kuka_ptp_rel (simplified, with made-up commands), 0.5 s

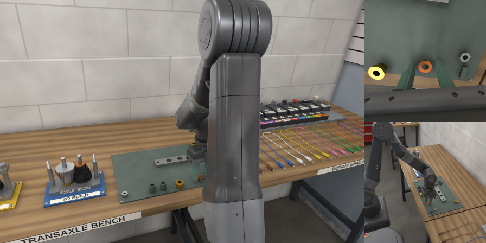R joints 9 30 102 0 48 -19, 450 -132 20, 0 0 -100, 18 -98 0, 39. Torso joints 429. Base. Camera -138 215 564, 82 -36 -45, -38 -92 6

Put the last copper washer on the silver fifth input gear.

PTP_REL {A1 0.10, A2 -0.21, A3 0.24, A4 0.34, A5 -0.41, A6 -0.33}
GRIP(2.9)
